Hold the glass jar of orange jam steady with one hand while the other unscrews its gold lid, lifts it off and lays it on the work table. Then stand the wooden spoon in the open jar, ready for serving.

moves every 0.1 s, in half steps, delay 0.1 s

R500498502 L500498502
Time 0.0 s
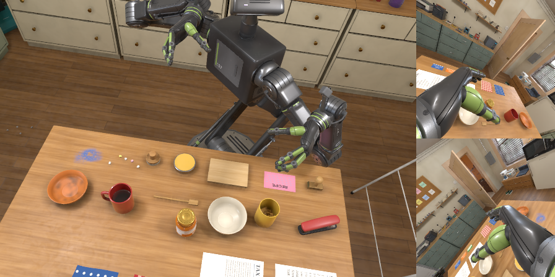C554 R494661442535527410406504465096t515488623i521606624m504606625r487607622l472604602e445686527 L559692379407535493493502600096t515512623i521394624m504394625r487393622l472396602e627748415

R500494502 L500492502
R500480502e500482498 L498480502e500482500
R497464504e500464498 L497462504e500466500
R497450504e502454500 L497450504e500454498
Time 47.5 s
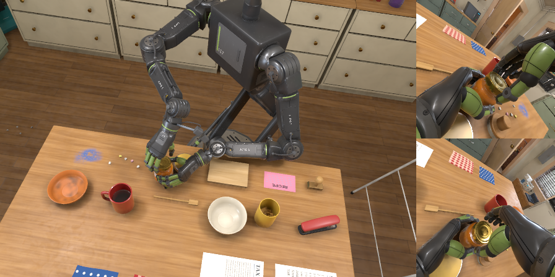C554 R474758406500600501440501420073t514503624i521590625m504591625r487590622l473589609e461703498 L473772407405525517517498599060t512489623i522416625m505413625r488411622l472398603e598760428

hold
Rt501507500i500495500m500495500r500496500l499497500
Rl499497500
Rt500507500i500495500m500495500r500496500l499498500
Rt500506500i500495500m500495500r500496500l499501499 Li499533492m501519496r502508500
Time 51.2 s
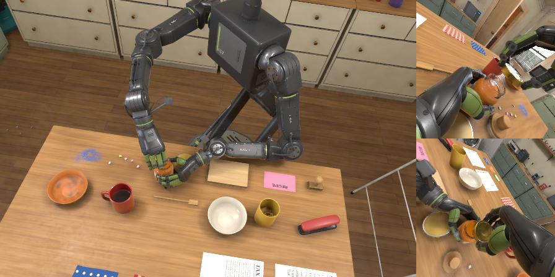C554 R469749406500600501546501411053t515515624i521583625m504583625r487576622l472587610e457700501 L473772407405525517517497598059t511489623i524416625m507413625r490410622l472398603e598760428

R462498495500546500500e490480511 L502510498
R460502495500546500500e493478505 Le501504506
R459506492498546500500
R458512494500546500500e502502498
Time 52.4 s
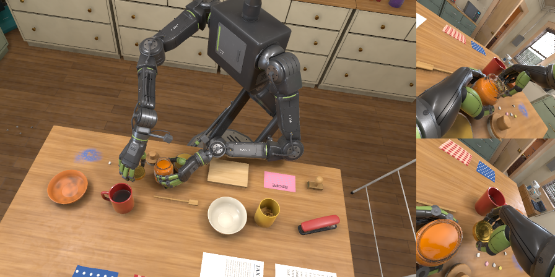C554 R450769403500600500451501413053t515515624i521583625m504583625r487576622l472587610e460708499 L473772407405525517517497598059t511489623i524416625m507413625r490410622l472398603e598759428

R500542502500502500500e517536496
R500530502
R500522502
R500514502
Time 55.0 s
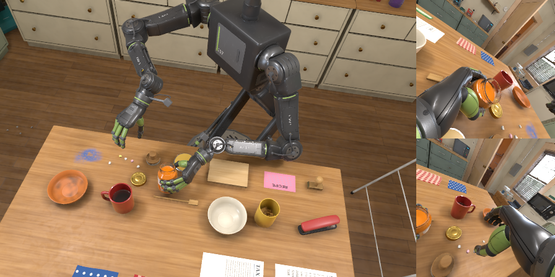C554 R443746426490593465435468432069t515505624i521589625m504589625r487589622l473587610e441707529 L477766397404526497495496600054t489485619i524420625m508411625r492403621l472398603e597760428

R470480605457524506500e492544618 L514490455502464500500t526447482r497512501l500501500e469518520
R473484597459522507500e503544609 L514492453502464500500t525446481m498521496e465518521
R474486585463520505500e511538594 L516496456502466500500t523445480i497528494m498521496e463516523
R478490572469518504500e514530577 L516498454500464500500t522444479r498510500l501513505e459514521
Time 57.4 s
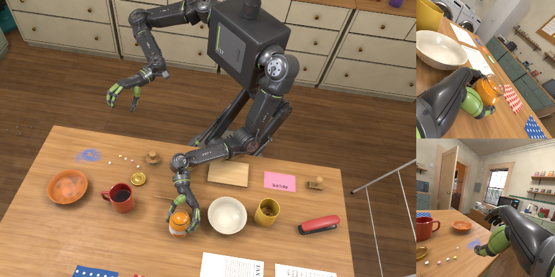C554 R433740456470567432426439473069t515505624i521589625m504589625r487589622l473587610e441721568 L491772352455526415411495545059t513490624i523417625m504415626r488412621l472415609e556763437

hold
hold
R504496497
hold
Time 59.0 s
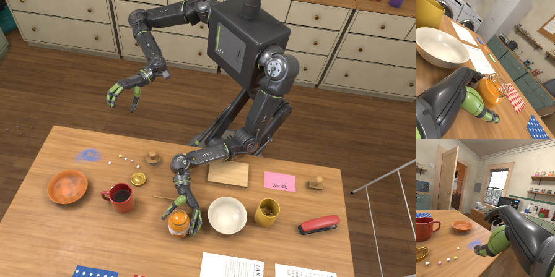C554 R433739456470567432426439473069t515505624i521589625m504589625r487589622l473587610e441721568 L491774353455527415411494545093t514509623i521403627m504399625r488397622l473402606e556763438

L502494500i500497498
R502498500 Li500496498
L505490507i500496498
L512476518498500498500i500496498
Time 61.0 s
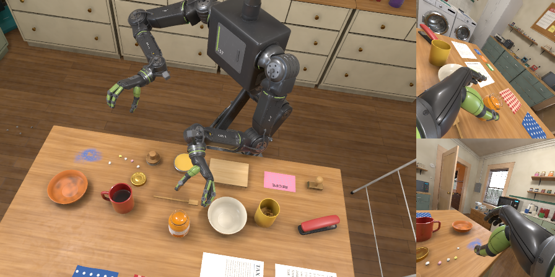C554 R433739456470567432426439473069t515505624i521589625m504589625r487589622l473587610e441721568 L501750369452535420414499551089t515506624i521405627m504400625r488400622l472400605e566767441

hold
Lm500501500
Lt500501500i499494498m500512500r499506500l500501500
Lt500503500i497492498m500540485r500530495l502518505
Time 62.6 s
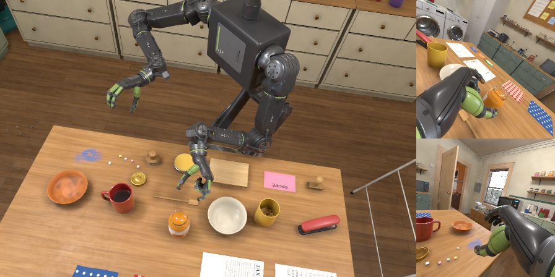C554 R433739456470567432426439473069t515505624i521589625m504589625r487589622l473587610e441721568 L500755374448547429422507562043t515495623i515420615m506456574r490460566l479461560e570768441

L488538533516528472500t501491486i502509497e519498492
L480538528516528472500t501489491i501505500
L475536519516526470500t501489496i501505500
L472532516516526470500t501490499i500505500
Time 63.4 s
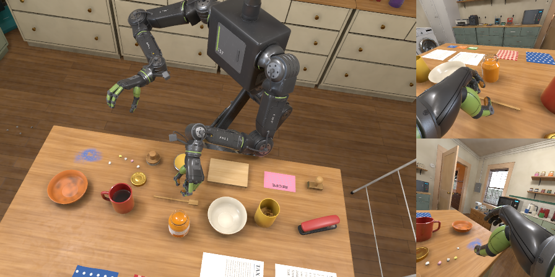C554 R433739456470567432426439473069t515505624i521589625m504589625r487589622l473587610e441721568 L490772384456583465458515590011t517473605i518437605m506456573r490460566l479461559e570766437

L467500508512528469500t500497500i500502500m500500501l500500501
L469496504512528469500t500500501i500498501r500500501
L469496504514528472500
L469498502514528472500t500502501
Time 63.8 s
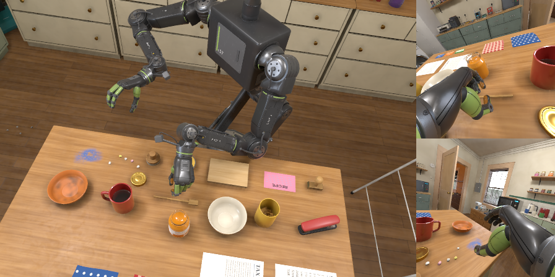C554 R433739456470567432426439473069t515505624i521589625m504589625r487589622l473587610e441721568 L482773385472594482481513597010t517471606i518436607m506456574r490460566l478461559e562761430

L472498500512526473500
L476498497509524475500
L481498493509522479500
L483500492508518483500
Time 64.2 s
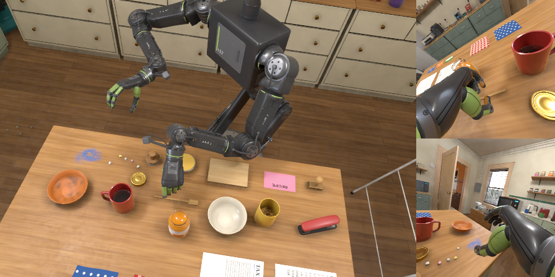C554 R433739456470567432426439473069t515505624i521589625m504589625r487589622l473587610e441721568 L477773385489599495502506600012t517472607i518434608m506456574r490460566l478461560e554756425

L487500492508516487500
L491500493506512489500
L495500493503508492500
L498498498502504498500
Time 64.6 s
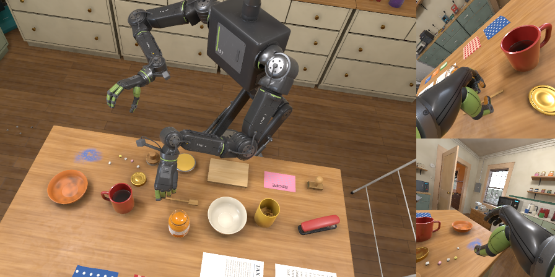C554 R433739456470567432426439473069t515505624i521589625m504589625r487589622l473587610e441721568 L475774384499600500512500599012t517472607i518434608m506456574r490460566l478461560e549751422

hold
hold
hold
L502512500498502500500t500498499i500502499
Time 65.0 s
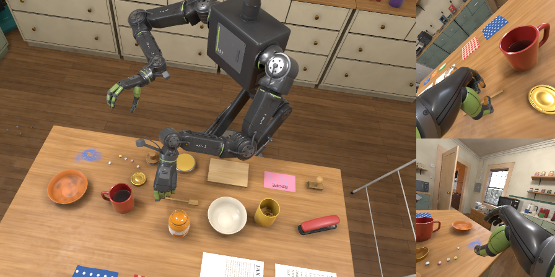C554 R433739456470567432426439473069t515505624i521589625m504589625r487589622l473587610e441721568 L474774383500600501514499599012t517472607i518434608m506456574r490460566l478461560e548751422

L502524500t500495498i500505498m500500498r500500498l501500498
L502532500t500497499i500502499m501500500r500500499l501500500
L500534500498502500500t500500501i500500501m500500501r500500501
L500534500t500502501r500500501l500500501
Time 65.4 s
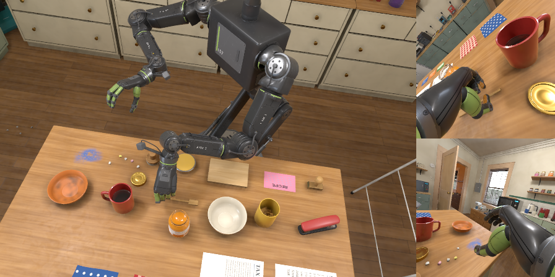C554 R433739456470567432426439473069t515505624i521589625m504589625r487589622l473587610e441721568 L474780383500600500515499599007t517469605i518437607m507457573r490460565l479461559e550752423

L502526500
L502520500e506502499
L500514500
L502508500
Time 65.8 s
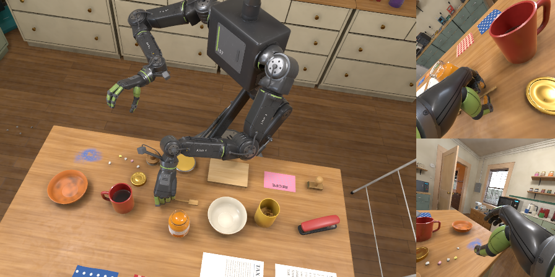C554 R433739456470567432426439473069t515505624i521589625m504589625r487589622l473587610e441721568 L474786383500600500516500599010t517471606i518436608m506456574r490460566l479461560e551754424

L502506502
L502504500
hold
L502498500
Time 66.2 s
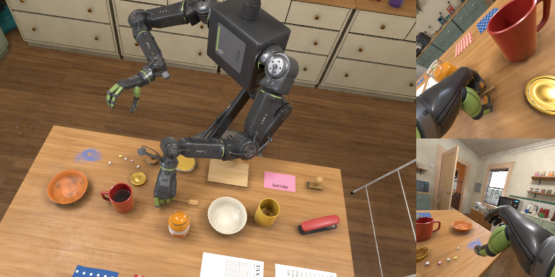C554 R433739456470567432426439473069t515505624i521589625m504589625r487589622l473587610e441721568 L474787383500600500516500599010t517471606i518436608m506456574r490460566l479461560e551754424

hold
hold
L502500500
L502502500
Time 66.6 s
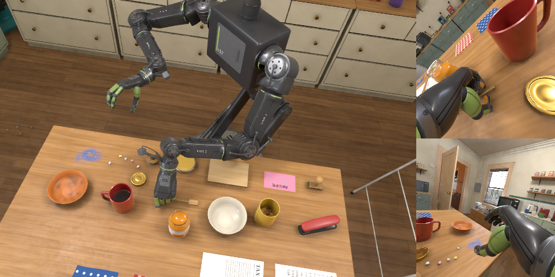C554 R433739456470567432426439473069t515505624i521589625m504589625r487589622l473587610e441721568 L474787383500600500516500599010t517471606i518436608m506456574r490460566l479461560e551754424

L502502502
L502500502
Li500499500
hold
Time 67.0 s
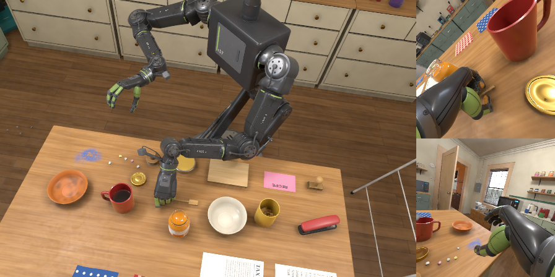C554 R433739456470567432426439473069t515505624i521589625m504589625r487589622l473587610e441721568 L474788383500600500516500599010t517471606i518436608m506456574r490460566l479461560e552754424

hold
L502502500
L502504500i499500500
L502504500
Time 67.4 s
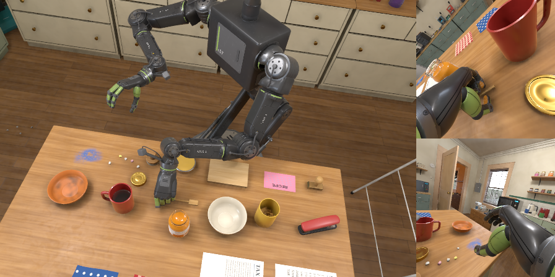C554 R433739456470567432426439473069t515505624i521589625m504589625r487589622l473587610e441721568 L474788383500600500516500599010t517471606i518436607m506456574r490460566l479461560e552754424

hold
Li499499501
hold
hold
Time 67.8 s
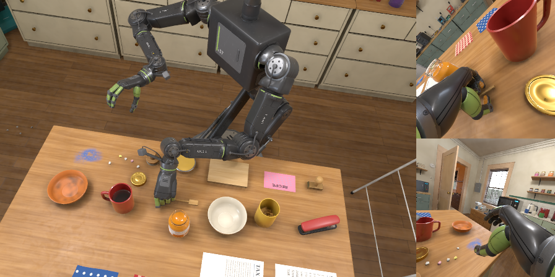C554 R433739456470567432426439473069t515505624i521589625m504589625r487589622l473587610e441721568 L474788383500600500516500599010t517471606i518436607m506456574r490460566l479461560e552754424

Li499499502
Lt501495500i500504501
hold
Lt500496500i500504500
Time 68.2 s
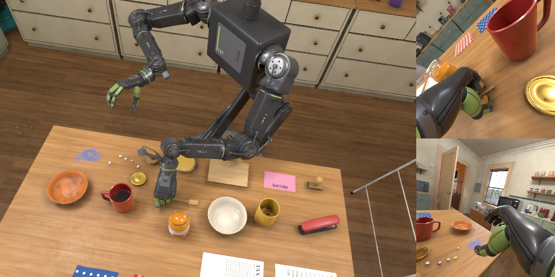C554 R433739456470567432426439473069t515505624i521589625m504589625r487589622l473587610e441721568 L474788383500600499516501599007t518469606i518437607m506456574r490460566l479461560e552754424

Lt500498500i501504500
Li501504501
Lt500499500
Lt500498500i500504501
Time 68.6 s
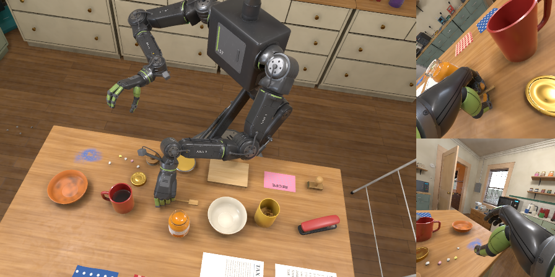C554 R433739456470567432426439473069t515505624i521589625m504589625r487589622l473587610e441721568 L474788383500600499516501599002t518465606i519441607m506456574r490460566l479461560e552754424

Lt500497500i500504500
Li500504500
Lt500499500i500502501
Lt500500499i500501500m500500499r500500499
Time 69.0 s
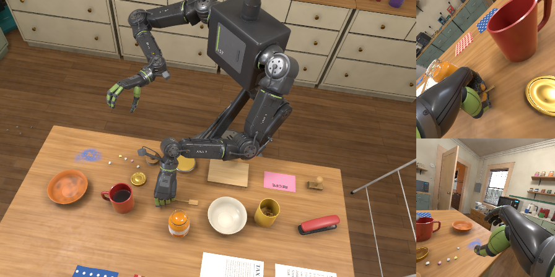C554 R433739456470567432426439473069t515505624i521589625m504589625r487589622l473587610e441721568 L474788383500600499516501599000t518463606i519444607m506456574r490460566l479461560e552754424

Lt500498498i500503498m500500497r500500497l500500497
Ll501500497
Lt500497498m500500497r500500497
L502500502t500497499i500503500m500500497r500500497l501499498
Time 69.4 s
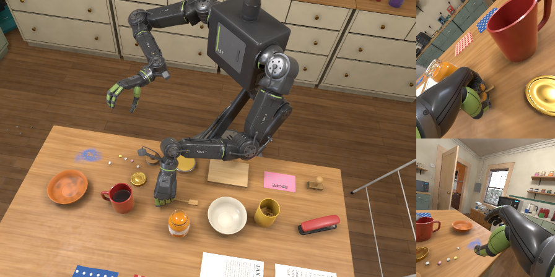C554 R433739456470567432426439473069t515505624i521589625m504589625r487589622l473587610e441721568 L474788383500600500516500599000t518463605i519445606m506456572r490460564l479461557e552754424

L502494502m500500497l500500498
L502488502m500500497r500500497l500500498
L502482502m500500497r500500497l500500498
L502478500t501497499i501504498m500500497
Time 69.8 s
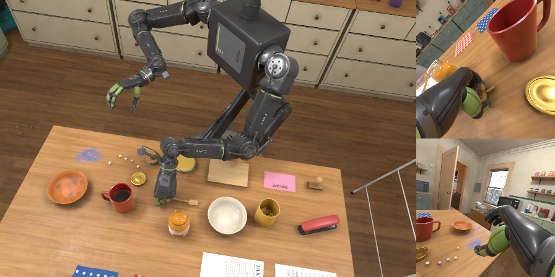C554 R433739456470567432426439473069t515505624i521589625m504589625r487589622l473587610e441721568 L474787383500600500516500599000t517463606i519445608m506456568r490460561l479461555e551754424

L502476500
L502472500m500499498r500499499l500499499
L502466500
L502466500
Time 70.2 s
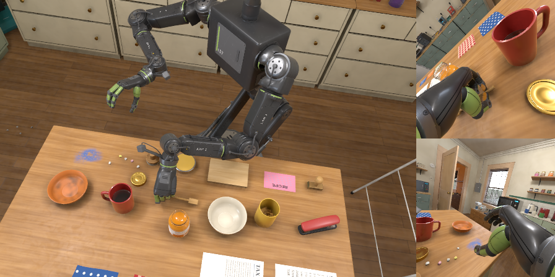C554 R433739456470567432426439473069t515505624i521589625m504589625r487589622l473587610e441721568 L474782383500600500516500599000t518463606i519446608m506456565r490460559l478460553e551753423

L502478502r500499499l500499499
hold
hold
L502498500
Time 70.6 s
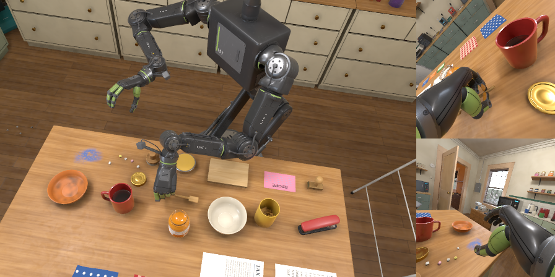C554 R433739456470567432426439473069t515505624i521589625m504589625r487589622l473587610e441721568 L474778383500600500516500599000t518463606i519446608m506455565r490459558l478459552e550752423

L502494500500500502500
L508470501501500508500
L516444500504498517500
L527420494508496529500
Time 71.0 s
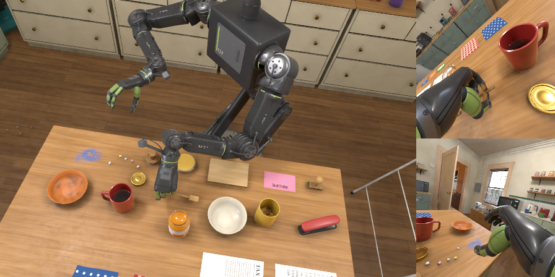C554 R433739456470567432426439473069t515505624i521589625m504589625r487589622l473587610e441721568 L475774383496600500516500599000t518463606i519446608m506455565r490458558l478459552e551752422

L534408486511496538500e539502481
L537404479510496544500
L537406477512498546500
L537410477512498546500
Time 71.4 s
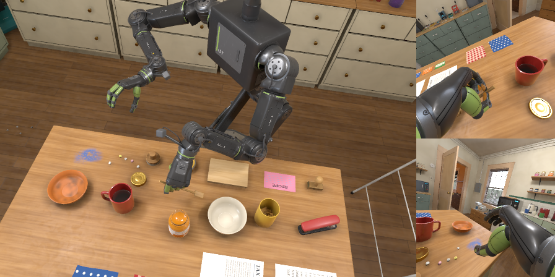C554 R433739456470567432426439473069t515505624i521589625m504589625r487589622l473587610e441721568 L480757381471595506513498599000t518463606i519446608m506455565r490458558l478459552e558753419

L540412475512496544500
L540416475512496546500
L538420475510496546500
L530424470508498545500
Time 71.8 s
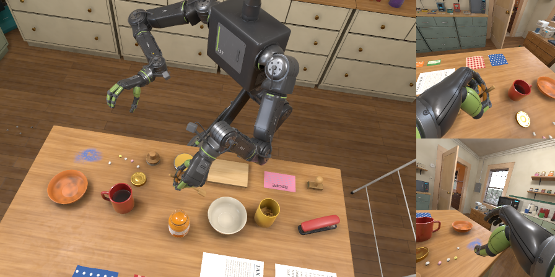C554 R433739456470567432426439473069t515505624i521589625m504589625r487589622l473587610e441721568 L488735374436576513512493599000t518463606i519446608m506455565r490458558l478459552e564754419

L523428463508498545500
L516442454506498547500
L509458449502500545500
L501480446499498538500
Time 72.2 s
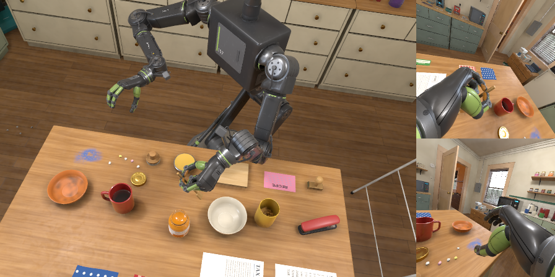C554 R433739456470567432426439473069t515505624i521589625m504589625r487589622l473587610e441721568 L491721367416552515513493599000t518463606i519446608m506455565r490458558l478459552e563755420

L495498445495498534500
L492510453495498525500
L493512463495496520500
L496506481
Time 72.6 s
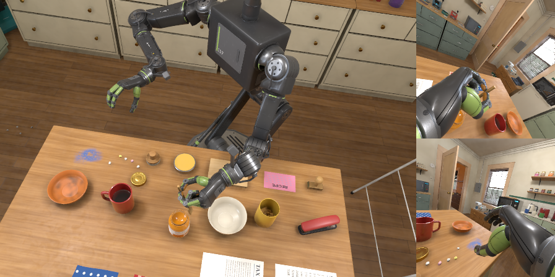C554 R433739455470567432426439473069t515505624i521589625m504589625r487589622l473587610e441721568 L490720353405529513514499599000t518463606i519446608m506455565r490458558l478459552e562757423

L501500496499498504500
hold
hold
L500498502
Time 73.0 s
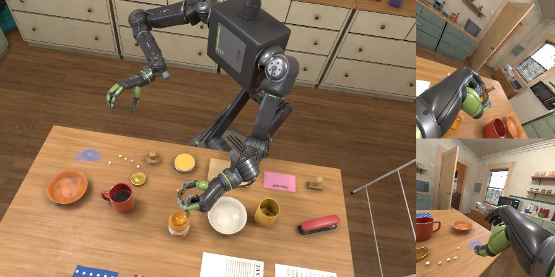C554 R433739455470567432426439473069t515505624i521589625m504589625r487589622l473587610e441721568 L490720352404526512512500599000t518463606i519446608m506455565r490458558l478459552e561757424

hold
L493500507
L484506516
L477520521
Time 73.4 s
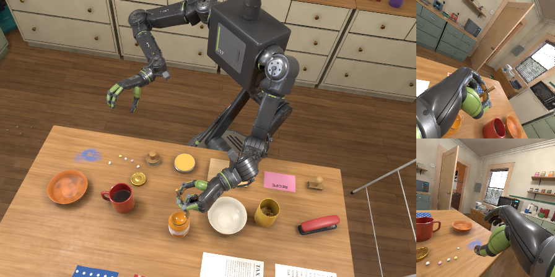C554 R433739455470567432426439473069t515505624i521589625m504589625r487589622l473587610e441721568 L488721352404526512512500599000t518463606i519446608m506455565r490458558l478459552e561757424

L479538519
L488552513
L499560504
L506562501
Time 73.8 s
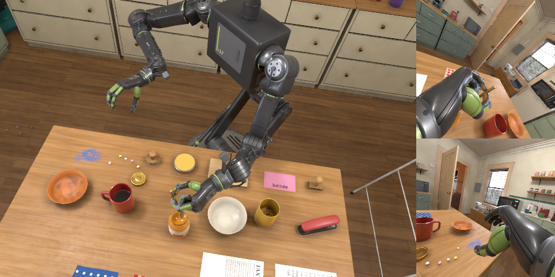C554 R433739456470567432426439473069t515505624i521589625m504589625r487589622l473587610e441721568 L485730356404526512512500599000t518463606i519446608m506455565r490458558l478459552e561761430

L508562499e530514518
L508558499e544512506
L506550501e540508501
L506538501e522506505
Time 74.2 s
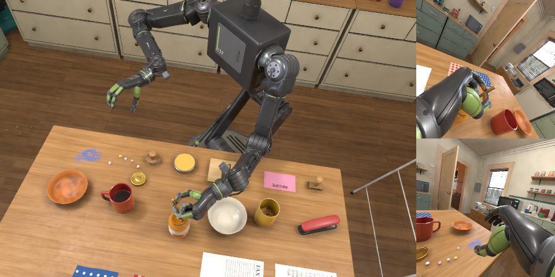C554 R433739456470567432426439473069t515505624i521589625m504589625r487589622l473587610e441721568 L486742355404526512512500599000t518463606i519446608m506455565r490458558l478459552e567764434

L504526501
L502518502
L502512502
L502506502
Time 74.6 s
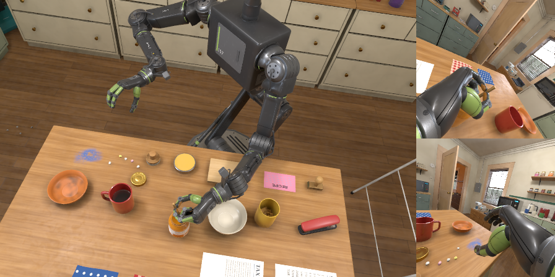C554 R433739455470567432426439473069t515505624i521589625m504589625r487589622l473587610e441721568 L487750355404526512513500599000t518463606i519446608m506455565r490458558l478459552e571765435

hold
L502498500
hold
hold
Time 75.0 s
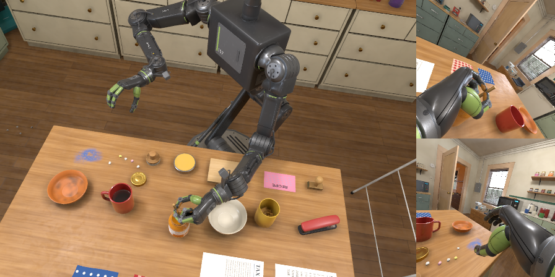C554 R433739455470567432426439473069t515505624i521589625m504589625r487589622l473587610e441721568 L487751355404526512513500599000t518463606i519446608m506455565r490458558l478459552e571765435

hold
hold
hold
hold
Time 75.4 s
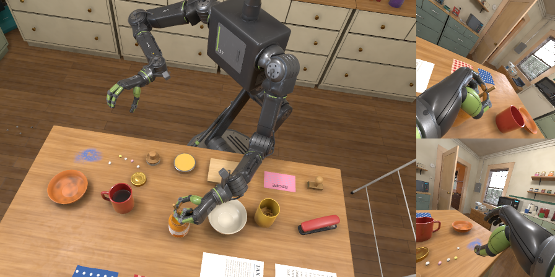C554 R433739455470567432426439473069t515505624i521589625m504589625r487589622l473587610e441721568 L487751355404526512513500599000t518463606i519446608m506455565r490458558l478459552e571765435

Lt500499500i500502499
Lt501500500i500501500
Lt500502500i500498500
Lt500505501i500495500
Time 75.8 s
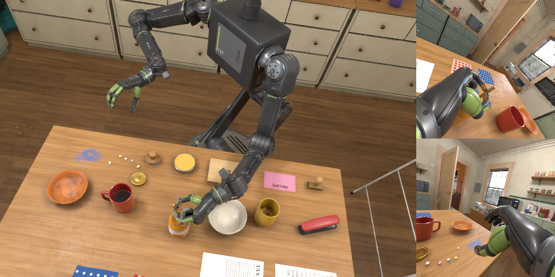C554 R433739455470567432426439473069t515505624i521589625m504589625r487589622l473587610e441721568 L487751355404526512512500599000t518464606i519445608m506455565r490458558l478459552e571765435

Lt499511500i499487500m500501502r500500502l500500501
Lt498519503i497477500m500501505r500502503l501502503
Lt497518504i496479504m500500506r500501506l500501503
Lt498513504m500500506l501502504
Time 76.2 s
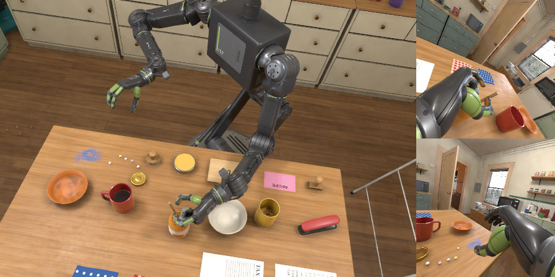C554 R433739455470567432426439473069t515505624i521589625m504589625r487589622l473587610e441721568 L487751355404526512513500599016t517475607i518432608m506456567r490459559l478459553e571765435

Li499495503m500500505r500500504l501502503
Ll501501503
L512496502r500500502l500500502
L531494498
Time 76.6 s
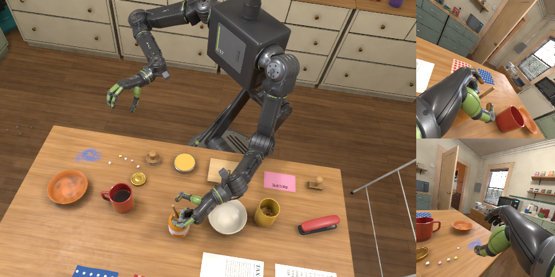C554 R433739455470567432426439473069t515505624i521589625m504589625r487589622l473587610e441721568 L487751355404526512513500599035t515488611i515419612m506456574r490460565l479461558e571765435

L551488495l500500501
L568482493l500500501
L574474492
L570470493
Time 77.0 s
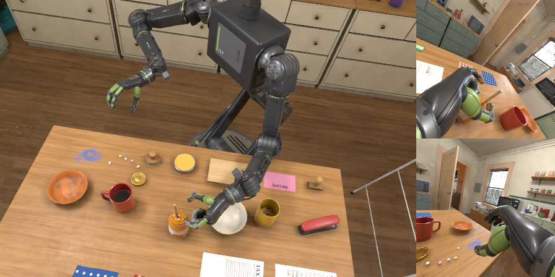C554 R433739455470567432426439473069t515505624i521589625m504589625r487589622l473587610e441721568 L499748354404526512512500599036t515488611i515419612m506456574r490460566l479461559e578766435

L561468494
L553468495
L543474498
L533480498
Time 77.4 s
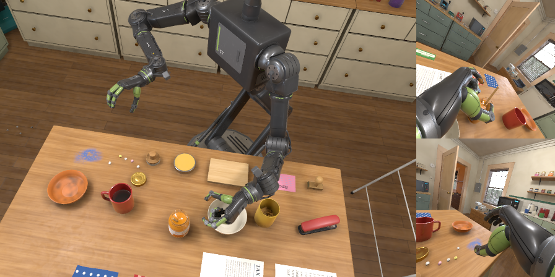C554 R433739455470567432426439473069t515505624i521589625m504589625r487589622l473587610e441721568 L512741352404526512512500599036t515488611i515419612m506456574r490460566l479461559e587764433

L522486499
L510492501
hold
hold
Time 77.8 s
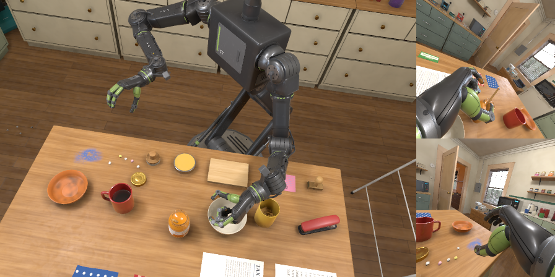C554 R433739455470567432426439473069t515505624i521589625m504589625r487589622l473587610e441721568 L515740352404526512512500599036t515488611i515419612m506456574r490460566l479461559e590763432

hold
hold
hold
hold
